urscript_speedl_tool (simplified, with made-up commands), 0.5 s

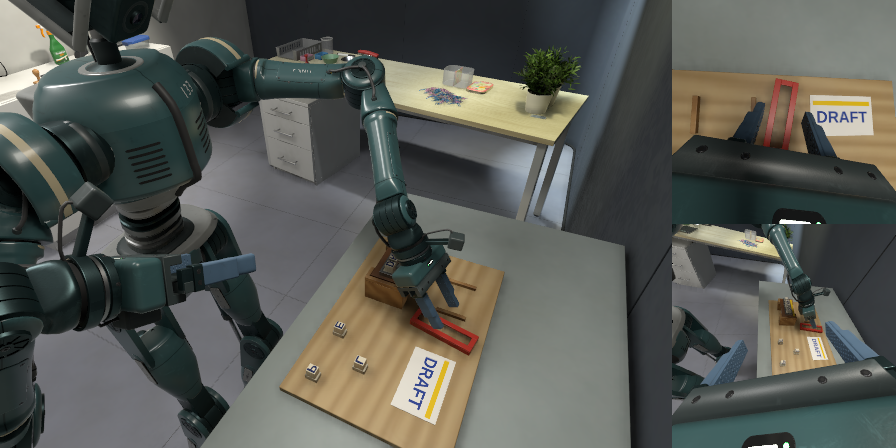R -162 333 357, 56 44 70, 82 -37 -44, 110. L 178 606 502, 44 82 -36, -63 0 -78, 53. Base. Camera 675, -2 61 79, 100 4 0

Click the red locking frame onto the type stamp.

right: speedl(in_tool([0.000, 0.000, 0.000, 0.00, 0.00, 0.00]), a=5)
right: rq_move(0)
left: speedl(in_tool([-0.008, 0.001, 0.022, -0.01, 0.01, -0.03]), a=5)
left: rq_move(133)
set_base([0.000, 0.000, 0.000])
